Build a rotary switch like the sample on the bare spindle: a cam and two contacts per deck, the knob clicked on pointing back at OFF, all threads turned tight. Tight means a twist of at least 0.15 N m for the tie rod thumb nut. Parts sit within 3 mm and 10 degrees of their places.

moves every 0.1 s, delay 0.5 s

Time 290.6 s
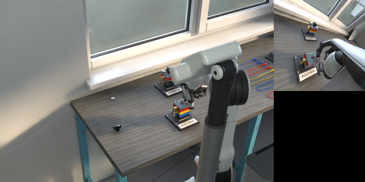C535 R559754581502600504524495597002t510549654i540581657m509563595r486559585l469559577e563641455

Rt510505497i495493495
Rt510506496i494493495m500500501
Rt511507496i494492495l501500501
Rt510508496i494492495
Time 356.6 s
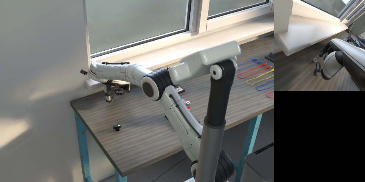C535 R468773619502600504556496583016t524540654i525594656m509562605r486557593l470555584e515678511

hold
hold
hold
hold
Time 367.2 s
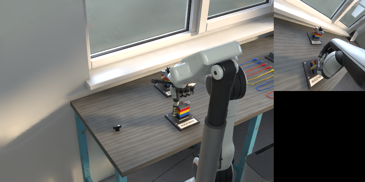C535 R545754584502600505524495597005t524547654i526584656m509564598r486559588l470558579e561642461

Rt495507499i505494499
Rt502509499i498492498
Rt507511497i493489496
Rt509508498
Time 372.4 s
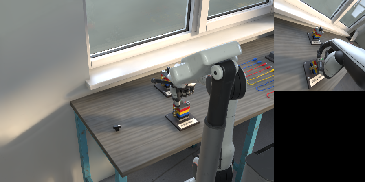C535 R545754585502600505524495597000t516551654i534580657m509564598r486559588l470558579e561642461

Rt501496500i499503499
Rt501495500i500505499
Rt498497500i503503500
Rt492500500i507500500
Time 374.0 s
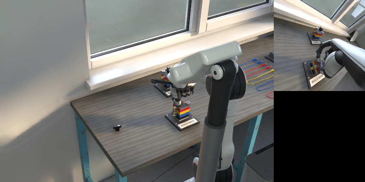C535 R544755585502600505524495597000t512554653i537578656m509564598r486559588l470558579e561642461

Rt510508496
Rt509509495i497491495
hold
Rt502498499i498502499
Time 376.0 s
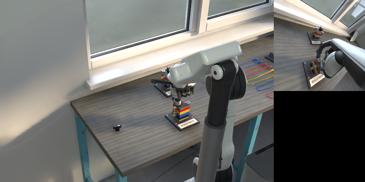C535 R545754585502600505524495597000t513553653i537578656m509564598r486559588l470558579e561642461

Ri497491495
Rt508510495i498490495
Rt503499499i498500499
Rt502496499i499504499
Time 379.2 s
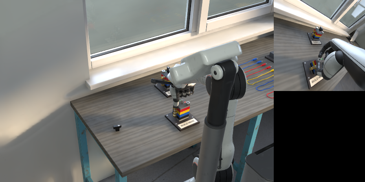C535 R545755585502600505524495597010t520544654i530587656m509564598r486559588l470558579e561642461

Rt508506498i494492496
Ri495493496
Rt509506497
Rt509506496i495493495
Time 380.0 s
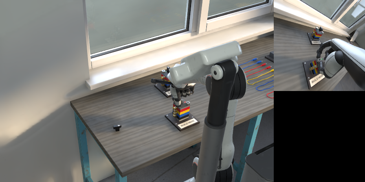C535 R545754585502600505524495597000t514553654i535579657m509564598r486559588l470558579e561642461

Rt508510495
Rt503498499i498501499
Rt501495500i500504500
Ri501505499
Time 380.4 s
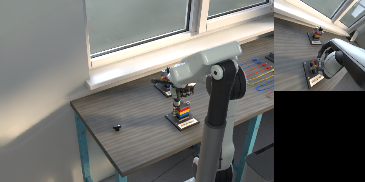C535 R545754584502600505524495597002t520549654i530582657m509564598r486559588l470558579e561642461

Rt496498500i505502500
Rt490501500i509499500
Rt487505500i512495500
Rt489506500i510494500
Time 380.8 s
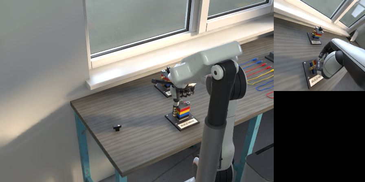C535 R545755584502600505524495597006t524547653i525584656m509564598r486559588l470558579e561642461

Rt496507499i503493499
Rt504509498i497491497
Rt508511498i493490496
Rt509508498
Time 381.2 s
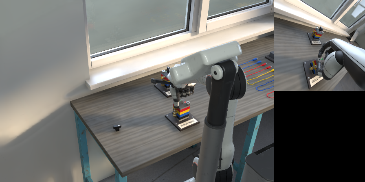C535 R545755584502600505524495597009t517545654i533586656m509564598r486559588l470558579e561642461

Rt508507498
Rt509506497i495492495
Rt509506497i494492495
Rt510506496
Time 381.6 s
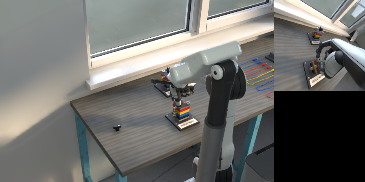C535 R545755585502600505524495597000t512553653i539578655m509564598r486559588l470558579e561642461

Rt511507496i495492495
Rt511508496i495492495
Rt509509495
Rt507510495i497491494
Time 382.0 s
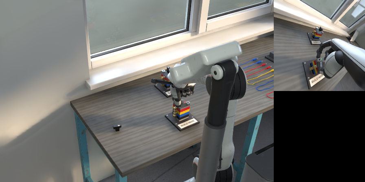C535 R545754585502600505524495597000t514552654i536579657m509564598r486559588l470558579e561642461

Rt502499500i498500499
Rt501496500i499503499
Rt500495500i500504500
Rt498497500i503503500
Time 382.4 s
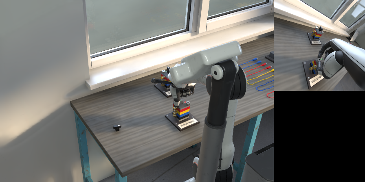C535 R545754585502600505524495597003t522549654i529582657m509564598r486559588l470558579e561642461

Rt492500500i507501500
Rt488504500i512497500
Rt487506500i511494500
Rt493506499i506494499
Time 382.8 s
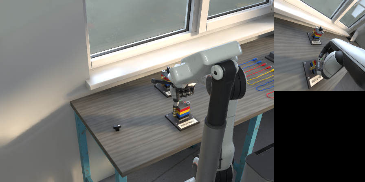C535 R545755584502600505524495597007t525546654i526585656m509564598r486559588l470558579e561642461

Rt501508499i499492498
Rt507510497i494490496
Rt508511497i493490496
Rt508506498i495492496
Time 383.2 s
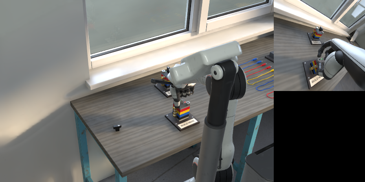C535 R544755584502600505524495597007t515546654i536585656m509564598r486559588l470558579e561642461

Ri495493496
Rt509506497
Rt509506496i494493495
Rt510507496i495493495
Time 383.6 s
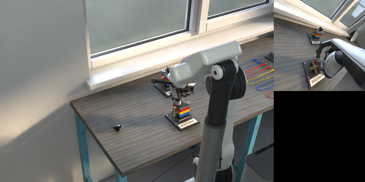C535 R545755585502600505524495597000t512554653i537578655m509564598r486559588l470558579e561642461

Rt510508496i495492495
Rt509509496i496492495
Rt508509495
Rt507510495
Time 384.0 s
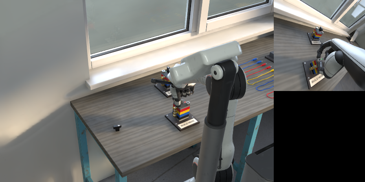C535 R545754585502600505524495597000t515552654i535579656m509564598r486559588l470558579e561642461

Rt502498500i499502500
Rt501495500i499505500
Rt500495500i501504500
Rt495498500i506502500
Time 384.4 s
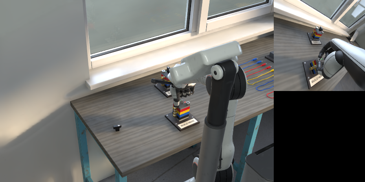C535 R545755584502600505524495597003t522549654i527582656m509564598r486559588l470558579e561642461

Rt489502500i510498500
Rt487506500i512495500
Rt491507500i508494500
Rt498507499i502493498
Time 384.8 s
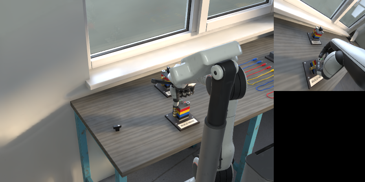C535 R545755584502600505524495597008t524545654i525586656m509564598r486559588l470558579e561642461

Rt505509498i496491497
Rt508511497i494489495
Rt508507498i494492496
Rt508506498
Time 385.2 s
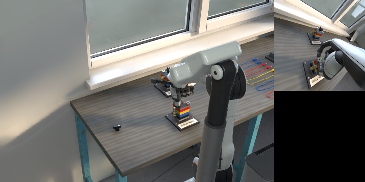C535 R545755584502600505524495597005t512548654i538583657m509564598r486559588l470558579e561642461

Rt508506498
Rt509506497i495493496
Rt510506496i494493495
Rt511507496i494493495
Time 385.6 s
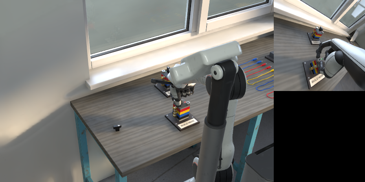C535 R545755585502600505524495597000t513554653i538577655m509564598r486559588l470558579e561642461

Rt511508496
Ri497491495
Rt508510495
Rt503499499i497501499
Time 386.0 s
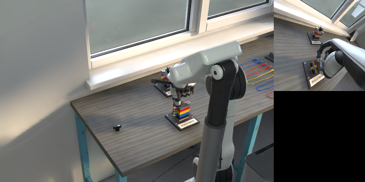C535 R545754585502600505524495597000t515552654i534580656m509564598r486559588l470558579e561642461

Rt502496500i499504500
Rt501495500i500504500
Rt498497500i504502500
Rt491500500i509499500
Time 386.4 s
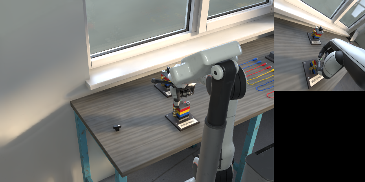C535 R545755584502600505524495597003t522549654i527582657m509564598r486559588l470558579e561642461

Rt487504500i512496499
Rt488506500i510495500
Rt495507499i505494499
Rt502509499i498492498
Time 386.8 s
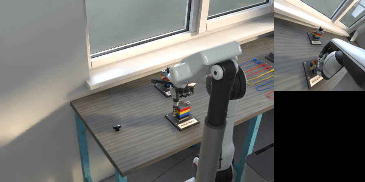C535 R545755584502600505524495597010t525544654i526586656m509564598r486559588l470558579e561642461

Rt508511498i494489496
Rt509508498i494491496
hold
Rt508506497i494492495
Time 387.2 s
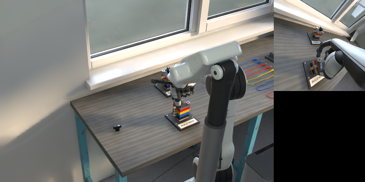C535 R545755584502600505524495597003t510549654i539582656m509564598r486559588l470558579e561642461

Rt509506497i494493495
Rt510507496i494493495
Rt510507496i494492495
Rt510508496i495492495
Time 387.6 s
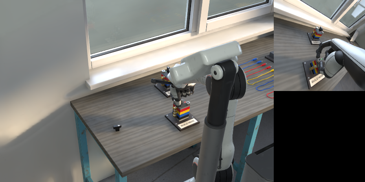C535 R545754585502600505524495597000t513553654i538578656m509564598r486559588l470558579e561642461

Ri496491495
Rt507510495i497491495
Rt503499499i497500499
Rt501497499i499503499
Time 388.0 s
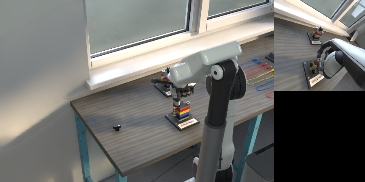C535 R545754585502600505524495597000t518550654i533581657m509564598r486559588l470558579e561642461

Rt500495500i500505500
Rt499496500i502503500
Rt494499500i507501500
Rt488503500i511497500
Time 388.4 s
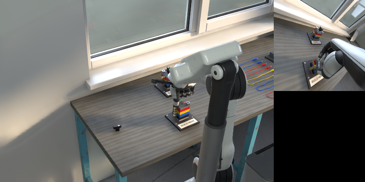C535 R545755584502600505524495597003t524549654i526582656m509564598r486559588l470558579e561642461

Rt487506500i512494500
Rt492507500i507494500
Rt499508499i500493498
Rt506510498i495490496
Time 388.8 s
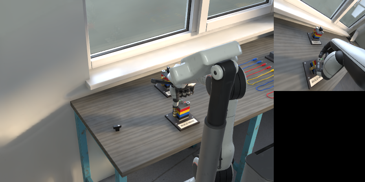C535 R545755584502600505524495597011t524544654i527587656m509564598r486559588l470558579e561642461

Rt508511497i493489495
Rt508506498i494492496
Rt508506498i495493496
Rt509505497i495493496
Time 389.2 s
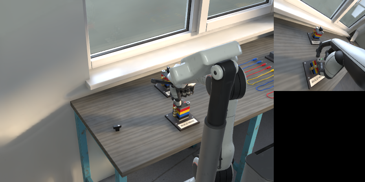C535 R545755585502600505524495597001t510550653i540581656m509564598r486559588l470558579e561642461

Rt509506496i495493495
Rt510506496i494493495
Rt510507496
Rt510508496i496492495
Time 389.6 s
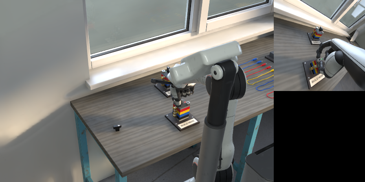C535 R544754585502600505524495597000t513554654i536578656m509564598r486559588l470558579e561642461

Rt509509496i497491495
Rt508510496i498491495
Rt503498500i498501500
R499500500t502496500i500504500
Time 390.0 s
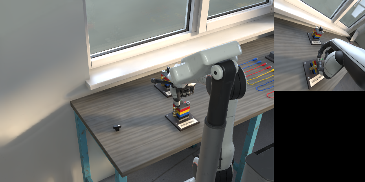C535 R545755585502600505524495597001t518550654i531581656m509564598r486559588l470558579e561642461

Rt500495500i500505500
Rt496498499i504503499
Rt490501500i509499500
Rt487505500i512495500
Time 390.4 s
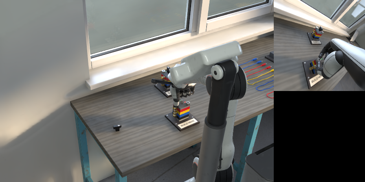C535 R545755584502600505524495597004t524548654i526582656m509564598r486559588l470558579e561642461

Rt489506500i510494500
Rt496507500i503493499
Rt504509498i497491497
Rt508511497i494489496
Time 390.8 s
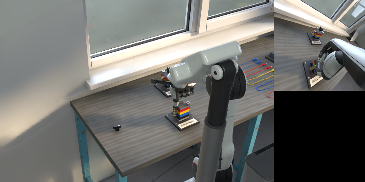C535 R544755584502600505524495597010t522544653i528587656m509564598r486559588l470558579e561642461

Rt508507498i494491496
Rt508506498
Rt509506497i495493495
Rt509506497i494493495
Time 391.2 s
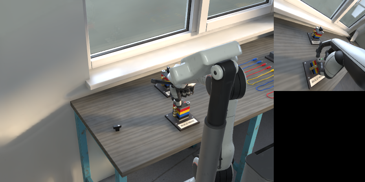C535 R544755584502600505524495597000t510551654i539579656m509564598r486559588l470558579e561642461

Rt510506496i494493495
Rt510507496i494493495
Rt511508496i496492495
Rt510509496i496491495
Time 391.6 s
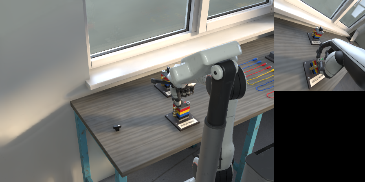C535 R545755585502600505524495597000t513553654i537578656m509564598r486559588l470558579e561642461

Rt509510495
Rt503499499i498500499
Rt501496500i500503500
Rt500495500i500504499
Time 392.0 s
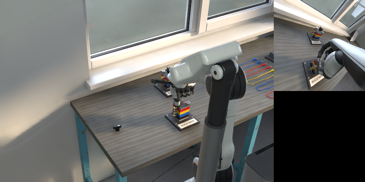C535 R545755585502600505524495597002t518549654i530582657m509564598r486559588l470558579e561642461

Rt498497500i503503499
Rt493500500i508500500
Rt488504500i512497500
Rt487506500i511494500
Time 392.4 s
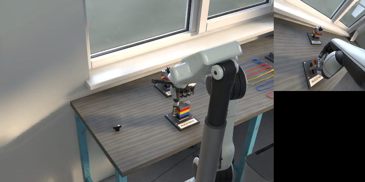C535 R545755584502600505524495597005t524547654i525584657m509564598r486559588l470558579e561642461

Rt493506499i506494499
Rt501508499i499492498
Rt507510498i494490497
Rt508511497i493490496
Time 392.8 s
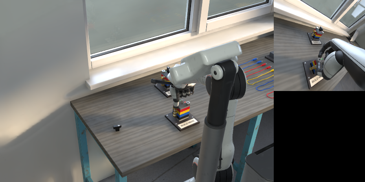C535 R544755584502600505524495597009t519544654i532586656m509564598r486559588l470558579e561642461

Rt508507498i494492496
Rt508506498i495493496
Rt509506497
Rt509506496i495493495
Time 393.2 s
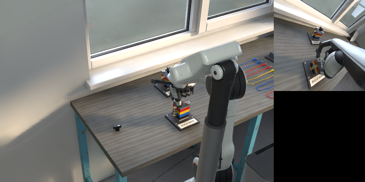C535 R544755585502600505524495597000t511553653i539578655m509564598r486559588l470558579e561642461

Rt510507496i495493495
Rt510508496i495492495
Rt509508496i495491495
Rt508509495i496491495
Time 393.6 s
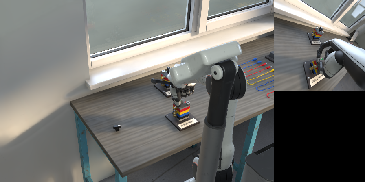C535 R545754585502600505524495597000t514552654i536579656m509564598r486559588l470558579e561642461

hold
Rt501498500i499502500
Rt500495500i500505500
Rt499495500i501505500
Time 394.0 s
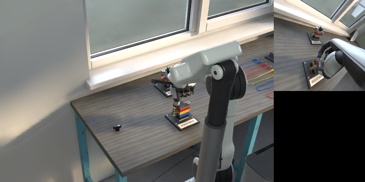C535 R545755584502600505524495597002t521549654i530582657m509564598r486559588l470558579e561642461

Rt495498500i506502500
Rt489502500i510498500
Rt487506500i512494500
Rt491507499i508494499
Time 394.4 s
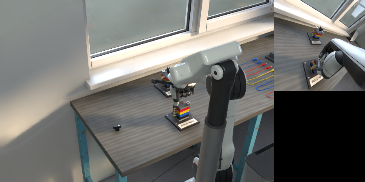C535 R545755584502600505524495597005t524547654i525584656m509564598r486559588l470558579e561642461

Rt498507499i502493498
Rt505509498i496491497
Rt508511498i494489496
Rt508507499i494492497
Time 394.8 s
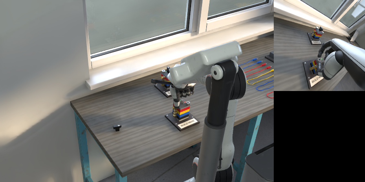C535 R544755584502600505524495597008t516545654i534586657m509564598r486559588l470558579e561642461

Rt508506498
Rt509506497
Rt509506496i495493495
Rt510506496i494493495
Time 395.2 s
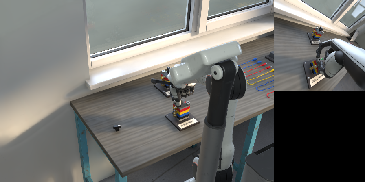C535 R545755585502600505524495597000t512553653i538578655m509564598r486559588l470558579e561642461

Rt510507496
Rt510508496i495492495
Rt510509496
Ri498491495
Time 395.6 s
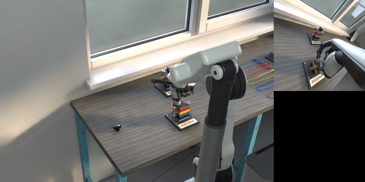C535 R545754585502600505524495597000t514552654i536579657m509564598r486559588l470558579e561642461

Rt503499499i498501499
Rt502496499i499504499
Rt501495500i500504499
Rt497497500i503502500
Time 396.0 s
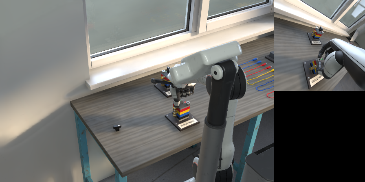C535 R545755584502600505524495597003t520549654i528582657m509564598r486559588l470558579e561642461

Rt491500500i509499500
Rt487504500i512496500
Rt488506500i510494500
Rt495507500i505494500
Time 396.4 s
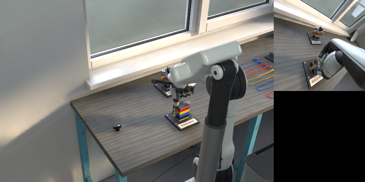C535 R545755584502600505524495597008t525546653i526585656m509564598r486559588l470558579e561642461

Rt503509499i498492498
Rt508511497i494490496
Rt509508498i494491496
hold
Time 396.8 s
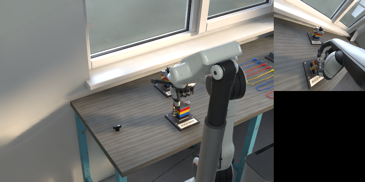C535 R544755584502600505524495597006t513546653i537584656m509564598r486559588l470558579e561642461

Rt508506497i495493495
Rt509506497i494493495
Rt510506496i494493495
Rt510507496i494493495
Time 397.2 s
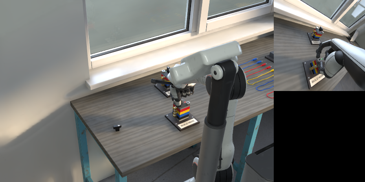C535 R545755584502600505524495597000t513553653i538578656m509564598r486559588l470558579e561642461

Rt511508496i495492495
Rt510509496i495491495
Rt509509496
Rt504499499i498500499
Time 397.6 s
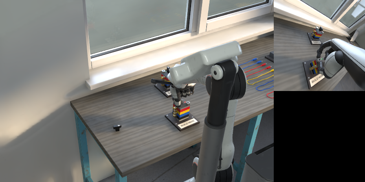C535 R545755585502600505524495597000t515552654i535580657m509564598r486559588l470558579e561642461

Rt502497499i500502499
Rt500495499i500504499
Rt499496500i502503499
Rt493499500i506501500
